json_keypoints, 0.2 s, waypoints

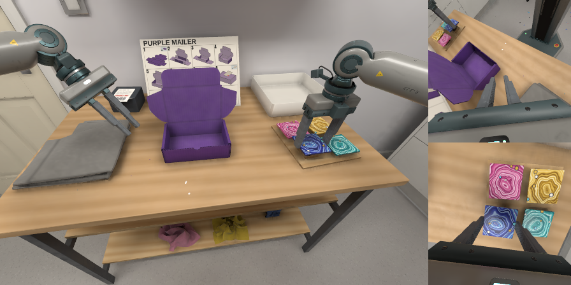R 525 -399 60, 0 0 -100, 1 -100 0, 89. L 598 163 130, -23 -53 -81, -73 65 -22, 25. Base. Camera 137 -14 461, 73 -11 -67, -16 -99 0
{"right": {"points": [524.7, -399.2, 179.6, 524.6, -344.2, 59.8, 525.2, -453.1, 59.3]}, "left": {"points": [626.1, 226.6, 227.4, 582.0, 177.2, 124.9, 614.4, 148.3, 134.6]}, "base": [0.0, 0.0, 0.000]}

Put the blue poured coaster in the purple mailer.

{"right": {"points": [538.0, -353.9, 219.4, 537.8, -304.2, 99.5, 538.4, -403.2, 99.4]}, "left": {"points": [626.2, 227.1, 227.2, 582.2, 177.6, 124.7, 614.6, 148.7, 134.5]}}
